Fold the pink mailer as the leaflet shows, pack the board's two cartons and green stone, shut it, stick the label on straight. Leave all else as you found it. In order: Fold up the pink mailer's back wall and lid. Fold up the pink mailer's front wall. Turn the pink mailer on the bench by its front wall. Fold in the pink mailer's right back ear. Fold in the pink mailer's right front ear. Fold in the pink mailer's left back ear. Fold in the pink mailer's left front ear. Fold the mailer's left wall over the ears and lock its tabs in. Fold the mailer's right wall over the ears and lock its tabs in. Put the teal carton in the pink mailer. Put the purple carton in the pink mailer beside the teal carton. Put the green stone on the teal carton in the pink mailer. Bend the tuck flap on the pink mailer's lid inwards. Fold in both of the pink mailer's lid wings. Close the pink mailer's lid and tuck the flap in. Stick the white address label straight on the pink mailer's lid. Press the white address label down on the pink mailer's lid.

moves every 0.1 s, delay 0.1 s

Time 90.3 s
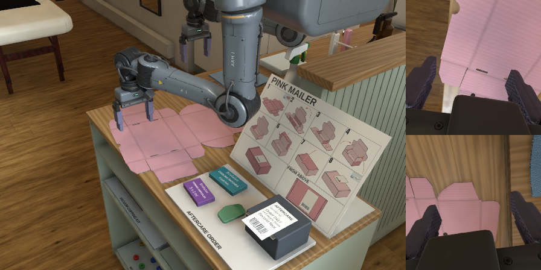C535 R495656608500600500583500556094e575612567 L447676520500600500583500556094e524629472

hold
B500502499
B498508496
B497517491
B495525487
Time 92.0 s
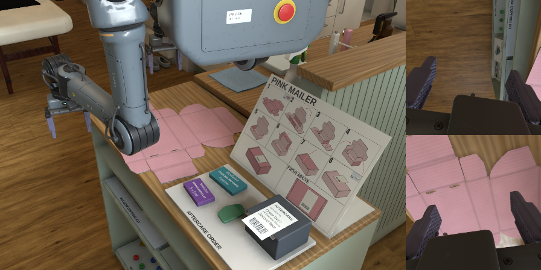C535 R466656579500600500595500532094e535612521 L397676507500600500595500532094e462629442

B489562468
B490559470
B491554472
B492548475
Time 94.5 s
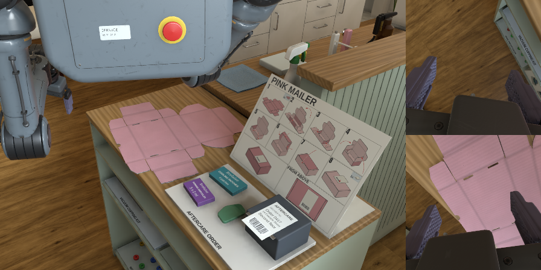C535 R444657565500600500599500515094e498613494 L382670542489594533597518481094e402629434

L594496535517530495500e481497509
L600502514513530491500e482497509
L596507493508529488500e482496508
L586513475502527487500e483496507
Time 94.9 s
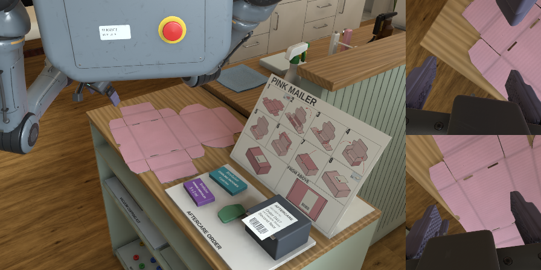C535 R444656565500600500599500515094e499612494 L423670553516584552582518446094e393628439

L573515464498524488500e485496506
L556515460496520490500e487496504
L539512464495515492500e489497504
L523508475496510495500e493498503
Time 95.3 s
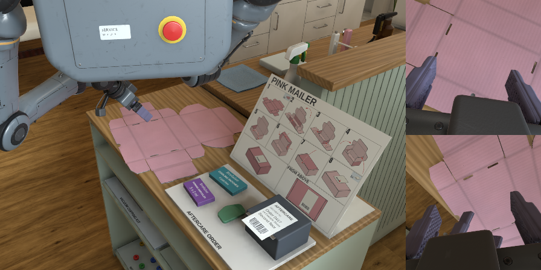C535 R444656565500600500599500515094e499612494 L452676538544580539561505421094e386626441

L510503487498505497500e497499502
L503500496
hold
hold
R500500501
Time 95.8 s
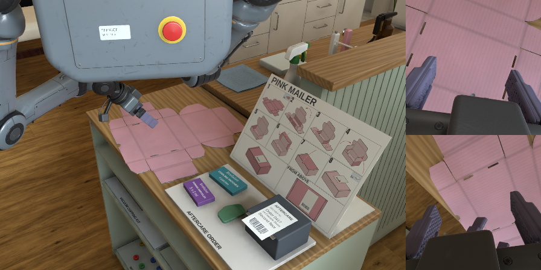C535 R444656565500600500599500515094e498612494 L456677533550580534556500417094e384626442

R502500505503500500500
R506501512507500499500
R510502520510501498500
R513502527514501498500
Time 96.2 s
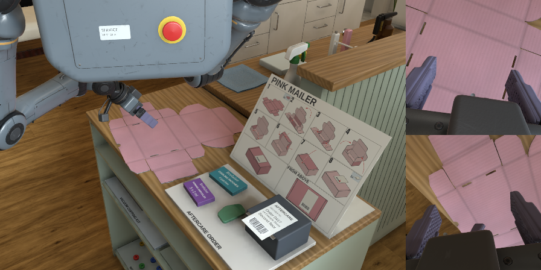C535 R446657569501600507599498514094e500613494 L456677533550580534556500417094e384626442

R515502531517499499500
R517502532519498500500e532503510
R516501531520496501500e538501512
R515503528519494503500e542500512
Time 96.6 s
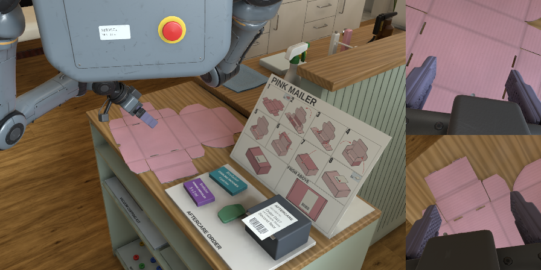C535 R452657582502594533599492515094e511614499 L456677533550580534556500417094e384626442

R515507520516492505500e545498511
R516512510512490505500e548495511
R518517501508488505500e549491511
R522522491502486505500e549486511
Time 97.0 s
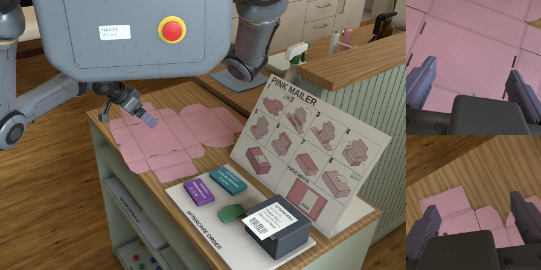C535 R459661590491584553596494526094e531613504 L456677533550580534556500417094e384626442

R531526481495486503500e548480512
R542528473490487499500e546476513
R555527468485490496500e543473512
R565524465481494494500e538471510
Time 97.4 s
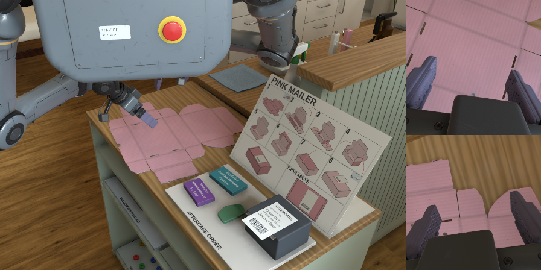C535 R475673580480588543589499545094e552604509 L456677533550580534556500417094e384626442

R570518464480498492500e534470509
R570512466481501491500e528473507
R565506468482503491500e523477504
R556501472485504491500e517481502
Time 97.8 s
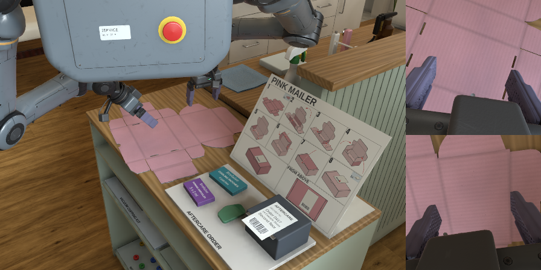C535 R505680565490598516589502546094e568592512 L456677533550580534556500417094e384626442

R543499479488504493500e512486502
R528499486492503495500e507491502
R513499493496502497500 L500500500
hold
